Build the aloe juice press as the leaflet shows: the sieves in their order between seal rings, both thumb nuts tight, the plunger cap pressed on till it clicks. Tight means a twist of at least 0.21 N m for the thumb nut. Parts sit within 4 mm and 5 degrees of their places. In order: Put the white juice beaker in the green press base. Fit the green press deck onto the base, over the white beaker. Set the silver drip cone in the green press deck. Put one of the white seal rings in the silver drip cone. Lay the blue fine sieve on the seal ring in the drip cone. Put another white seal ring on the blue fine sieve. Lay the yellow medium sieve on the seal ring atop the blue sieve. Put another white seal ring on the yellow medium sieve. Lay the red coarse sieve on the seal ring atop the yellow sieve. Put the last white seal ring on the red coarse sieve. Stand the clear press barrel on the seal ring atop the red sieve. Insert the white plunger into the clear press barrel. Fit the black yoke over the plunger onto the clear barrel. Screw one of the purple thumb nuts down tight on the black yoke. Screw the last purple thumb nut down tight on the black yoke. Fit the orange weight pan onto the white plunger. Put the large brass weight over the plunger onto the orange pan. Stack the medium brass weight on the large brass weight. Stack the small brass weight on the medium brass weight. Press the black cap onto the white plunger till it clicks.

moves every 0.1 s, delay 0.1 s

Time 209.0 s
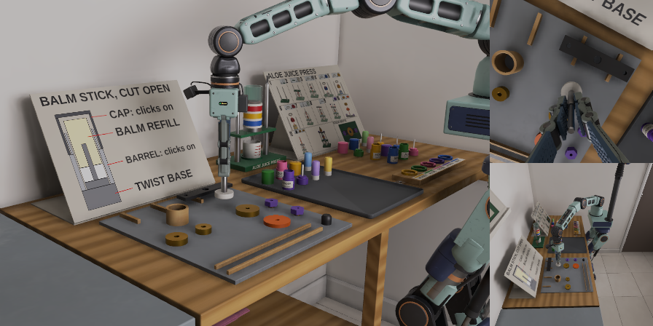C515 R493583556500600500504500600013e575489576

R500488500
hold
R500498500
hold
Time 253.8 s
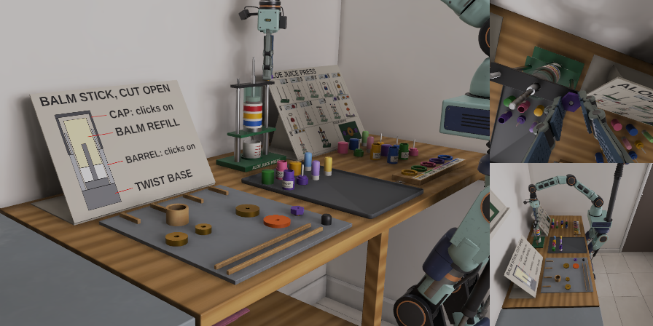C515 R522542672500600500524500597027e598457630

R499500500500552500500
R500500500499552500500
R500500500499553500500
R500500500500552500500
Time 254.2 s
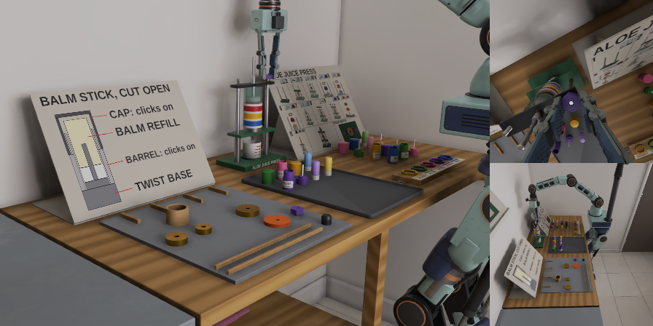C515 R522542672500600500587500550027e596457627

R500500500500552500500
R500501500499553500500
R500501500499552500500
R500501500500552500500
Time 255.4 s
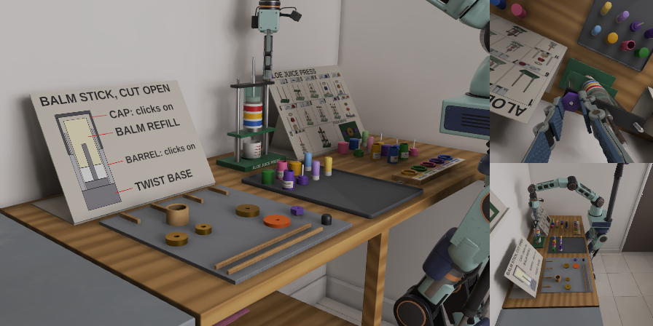C515 R522542672500600500491500400027e589460617

hold
R500501500500500500514
R500501500500500500512
hold
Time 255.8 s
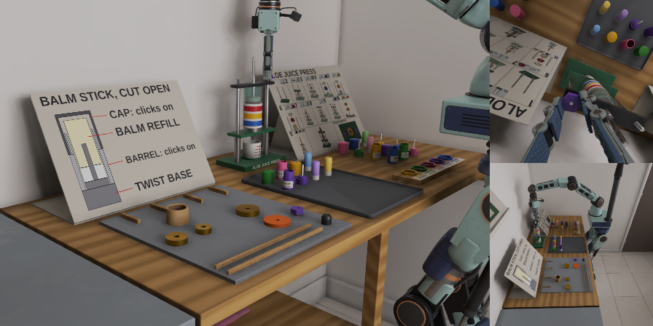C515 R522543672500600500490500401034e589460617

hold
R500499500500496500500
R500499500500477500500
R500500500500457500500
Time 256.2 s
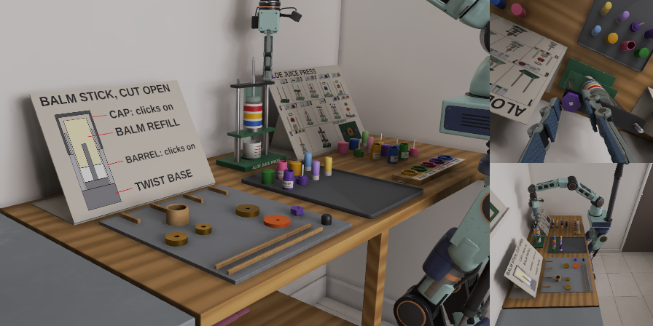C515 R522542672500600500497500400040e589459617

R500500501500449500500
R500500500500448500500
R500500500500447500500
R500499500500448500500
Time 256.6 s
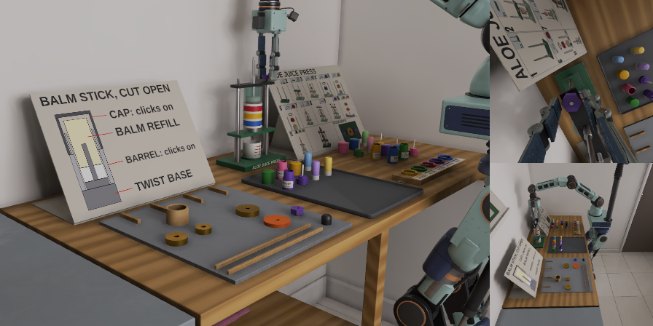C515 R522543672500600500568500426040e591459620

R500499500500448501500
R500500500500447501500
R500500500500447500500
R500500500501448500500
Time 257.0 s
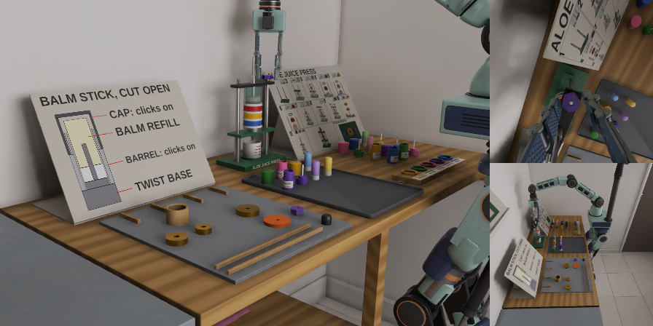C515 R522542672500600500600500498040e593457623

R500501500500448500500
R500500500500447500500
R500500500500447500500
R500500499500447500500
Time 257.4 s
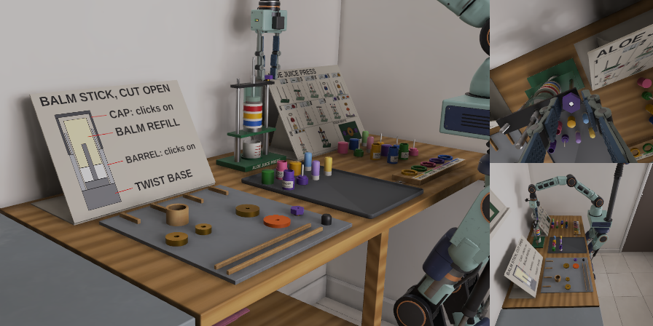C515 R522543672500600500571500570040e595457627

R500500500500447500500
R500500500500448500500
R500500500500448500500
R500500500500448500500
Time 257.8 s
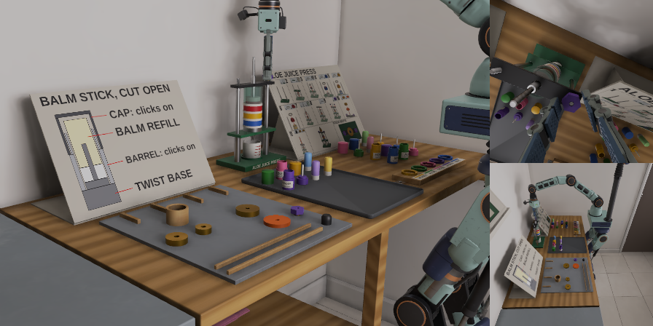C515 R522542672500600500499500600040e597457631

R500500500500447501500
R500500500500448501500
R500500500501448500500
R500501500501448500500
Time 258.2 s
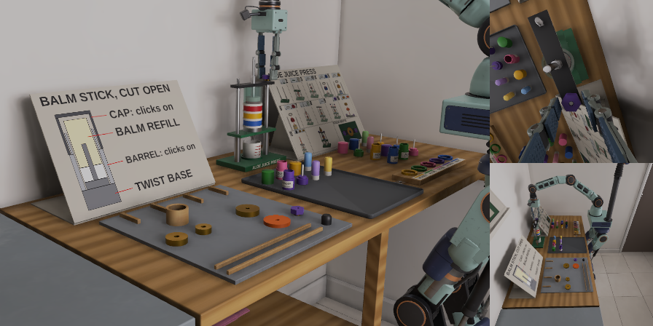C515 R522542672500600500426500567039e600458634

R500500500500448500500
R500500500500448500500
R500500500500448500500
R500500500500451500500
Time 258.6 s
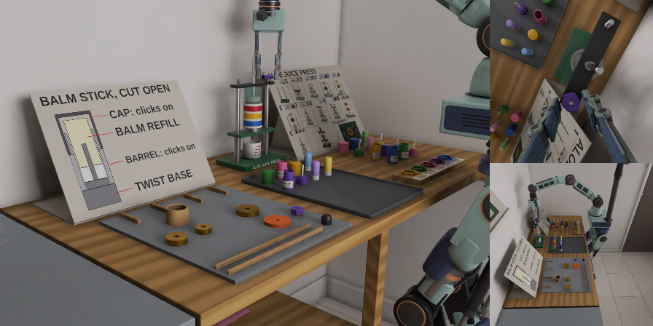C515 R522543672500600500400500495039e601459638

R500500500500469500500
R500500500
R500500500500499500500
R500500500500500500483
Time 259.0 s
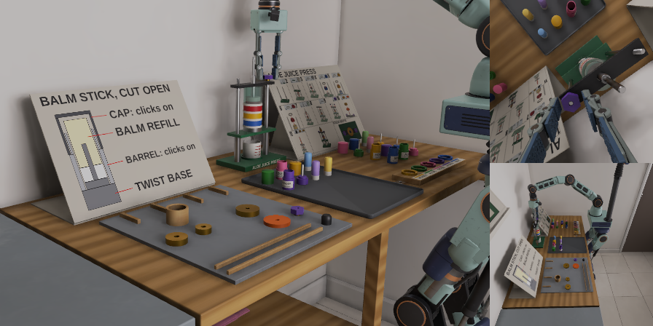C515 R521542672500600500409500458040e602460640

hold
hold
hold
hold
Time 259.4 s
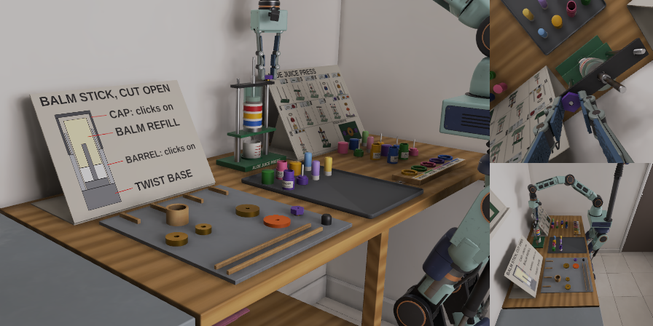C515 R522542672500600500409500458027e602460640

hold
R500500500500504500500
R500500500500522500500
R500500500500542500500
R500500500500551500500
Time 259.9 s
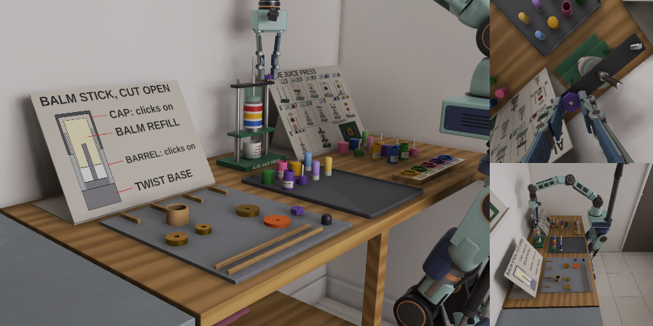C515 R522542672500600500404500472027e602459639

R500500500500553500500
R500500500500552500500
R500500500500553500500
R499500500500553500500
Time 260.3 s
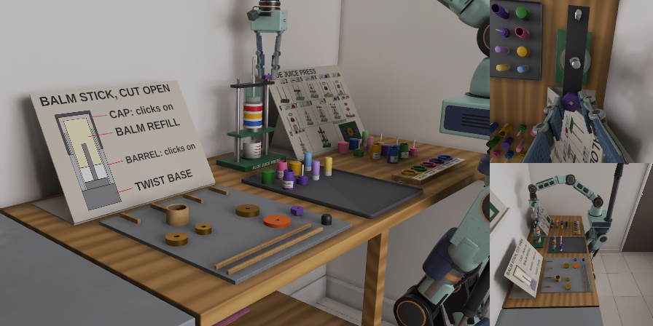C515 R522542672500600500412500548027e600458636

R499500500500552500500
R499500500500552500500
R499500500499553500500
R499500500499553500500
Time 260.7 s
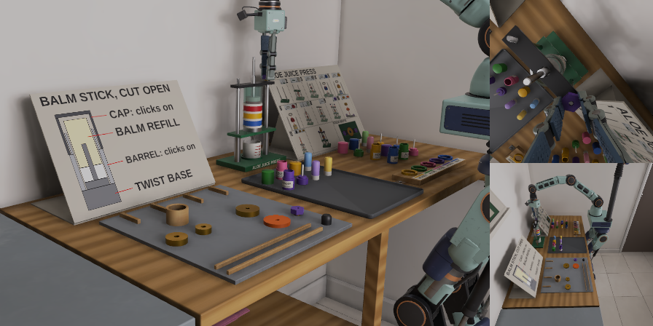C515 R522543672500600500474500597027e598457632

R499500500500553500500
R499500500500553500500
R499500500500553500500
R499500500500553500500
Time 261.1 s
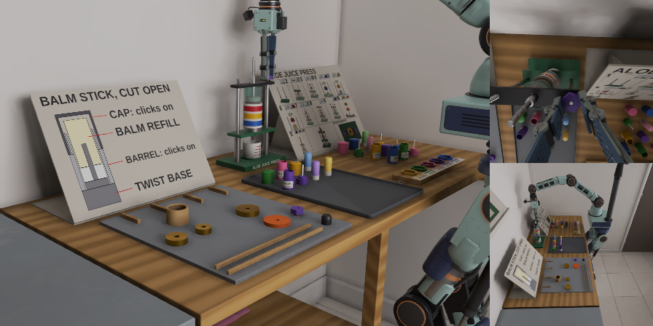C515 R522543672500600500552500585027e596457628

R499500500500553500500
R500500500500553500500
R500501500499552500500
R500501500499552500500
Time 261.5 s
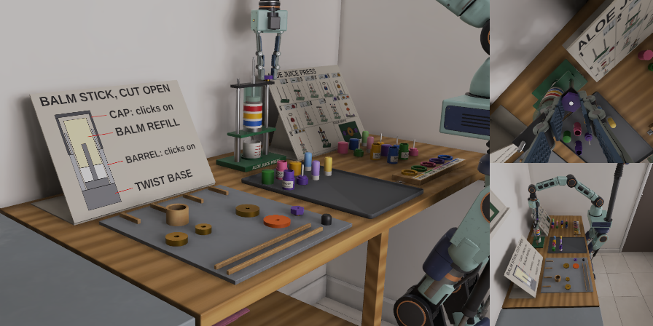C515 R522543672500600500598500521027e594457625

R500501500500553500500
R500501500500553500500
R500501500500552500500
R500501500500552500500
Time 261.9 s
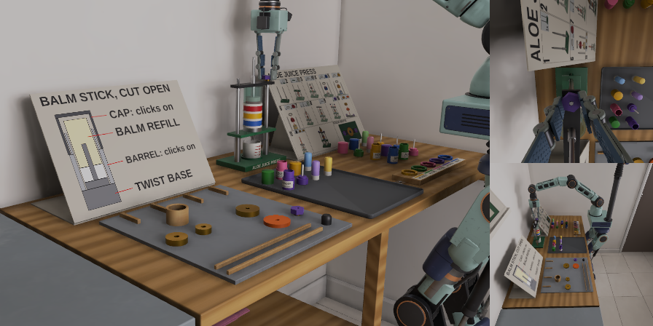C515 R522543672500600500583500444027e592458622

R500501500500552500500
R500501500499552499500
R500501500499550499500
R500501500500531500500
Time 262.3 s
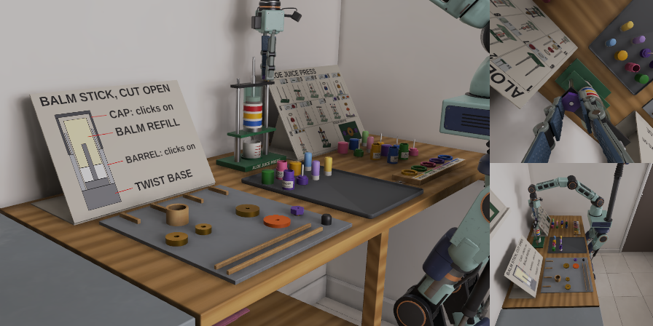C515 R522543672500600500518500402027e590459618

R500501500500510500500
hold
R500501500500500500500
hold
R500501500500500500514
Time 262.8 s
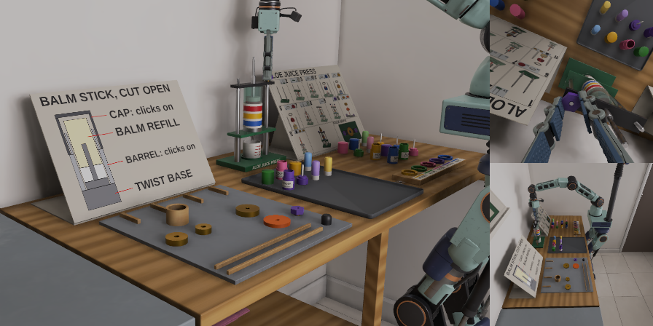C515 R522543672500600500491500400027e589459617

R500501500500500500512
hold
hold
R500499500500496500500
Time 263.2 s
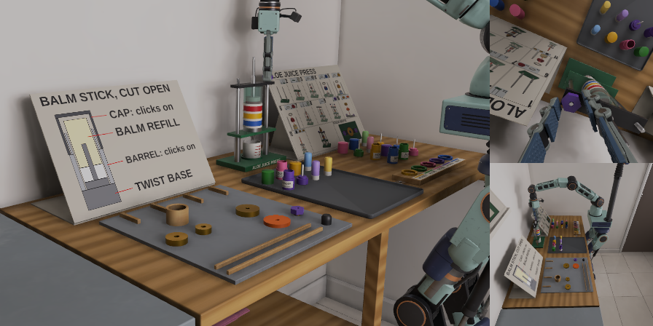C515 R522543672500600500491500400040e589459617

R500499500500478500500
R500500500500458500500
R500500501500449500500
R500500501501447500500
